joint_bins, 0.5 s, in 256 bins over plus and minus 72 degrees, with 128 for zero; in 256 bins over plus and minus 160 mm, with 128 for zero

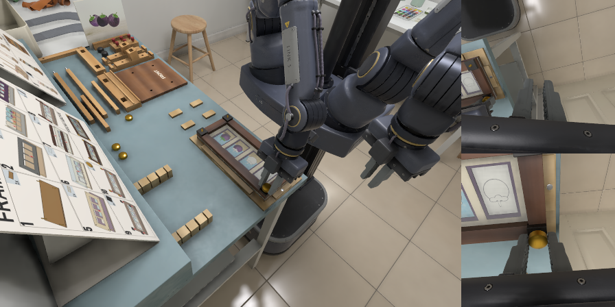R joints -54 63 -4 92 -35 36 80, 390 158 64, 25 0 -97, 1 100 0, 24. L joints 30 -4 13 123 -22 56 -25, 305 329 215, 1 0 -100, 35 94 0, 13. Torso joints 538. Base. Camera 742 344 634, -47 -44 -77, -74 67 7

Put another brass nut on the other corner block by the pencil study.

129 125 128 129 128 130 126 90 128 128 128 128 128 128 128 29 128 128 128 128
